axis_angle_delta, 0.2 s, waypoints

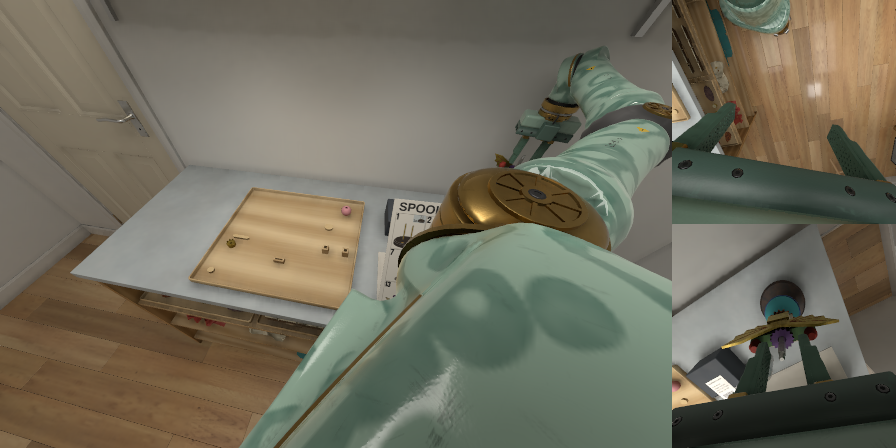R -13 -815 247, -1 1 -100, -99 -14 0, 34. L 349 263 376, 0 0 -100, 0 100 0, 110. Base. Head -55 48. Camera 97 -65 594, 38 -55 -74, -82 -57 0

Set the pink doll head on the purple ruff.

right position: 5.5 2.6 3.0; rotation: -0.87 -0.48 0.10 0.5; gripper: 5.1
left position: 0.0 0.1 0.0; rotation: -0.58 -0.74 0.34 0.2
base: -0.1 0.0 0.0
